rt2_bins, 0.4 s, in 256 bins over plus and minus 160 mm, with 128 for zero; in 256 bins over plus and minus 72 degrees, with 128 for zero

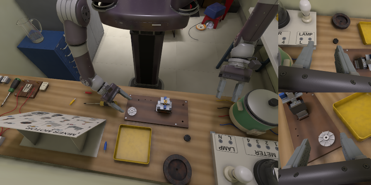R 447 -51 80, 24 76 -61, 95 -31 -1, 70. L 429 388 226, 77 -13 -63, -17 -99 0, 50. Base. Camera 739 89 738, -49 -10 -87, -14 99 -4

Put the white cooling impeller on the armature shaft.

0 130 135 119 128 127 128 66 128 128 128 128 128 128 120 128 128 128
